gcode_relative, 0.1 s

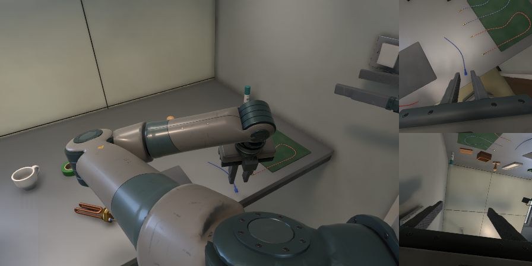R 642 -40 312, 68 73 -7, -73 68 0, 128. L 517 242 64, 32 8 -94, 25 -97 1, 30. Camera -44 280 609, 81 10 -57, 11 -99 -2

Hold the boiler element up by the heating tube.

G4 P0
